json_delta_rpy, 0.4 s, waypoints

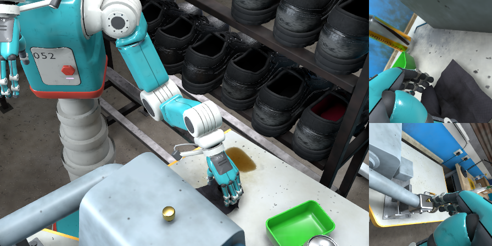R 345 34 1108, 0 0 -100, 100 0 0, 63, tips 10 -8 81, 14 69 82, 3 70 83, -8 70 80, -19 69 68. L 335 362 790, 2 1 -100, -83 -56 -2, 52, tips 10 0 82, 14 -62 83, 3 -62 83, -8 -62 80, -19 -63 71. Camera 868 286 1550, -69 0 -72, 0 100 1

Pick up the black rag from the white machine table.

{"right": {"position": {"x": 0.2, "y": 0.0, "z": -0.1}, "rotation": {"roll": 0.1, "pitch": 0.0, "yaw": 0.0}}, "left": {"position": {"x": 0.1, "y": 0.1, "z": -19.4}, "grip": 0.71, "thumb": {"thumb_x": 0.0, "thumb_y": -2.2, "thumb_z": -0.4}, "index": {"index_x": 0.0, "index_y": -0.5, "index_z": -0.7}, "middle": {"middle_x": 0.0, "middle_y": 2.5, "middle_z": 0.0}, "ring": {"ring_x": 0.0, "ring_y": 2.1, "ring_z": 0.0}, "little": {"little_x": 0.0, "little_y": 2.3, "little_z": 0.5}}}
